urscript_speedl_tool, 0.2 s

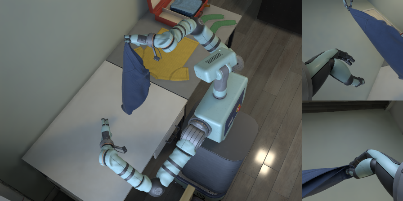R -175 1099 992, -62 59 52, -76 -62 -19, 0, tips 15 33 104, 18 45 106, 4 40 102. L -301 1398 693, -14 74 66, 19 67 -72, 53, tips 13 -7 105, 18 -72 105, 3 -72 105. Base. Camera 1955, -5 86 51, 100 6 0

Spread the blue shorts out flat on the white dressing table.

speedl(in_tool([0.085, -0.008, -0.074, -0.24, 0.29, 0.26]), a=5) # right
rq_move(255) # right
set_thumb([0.000, 0.000, 0.000]) # right
set_index([0.000, 0.000, 0.000]) # right
set_middle([0.000, 0.000, 0.000]) # right
speedl(in_tool([-0.028, 0.064, -0.010, -0.09, -0.04, 0.11]), a=5) # left
rq_move(88) # left
set_thumb([0.000, 0.000, 0.000]) # left
set_index([0.000, 0.000, 0.000]) # left
set_middle([0.000, 0.000, 0.000]) # left
set_base([0.000, 0.000, 0.00])
